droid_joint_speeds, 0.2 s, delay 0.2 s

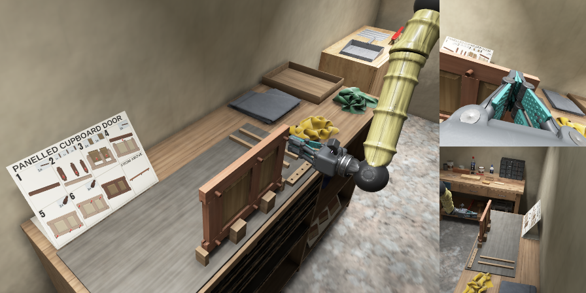R joints 127 8 41 121 -146 -97 142, 775 -37 304, 95 -32 -5, -32 -95 0, 0. Torso joints 679. Base. Camera 680 794 918, 30 -73 -61, -93 -38 0

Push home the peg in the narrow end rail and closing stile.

[0.01, 0.02, -0.05, 0.03, -0.05, -0.01, 0.03, 1.00, 0.000, 0.000, 0.000, 0.00]
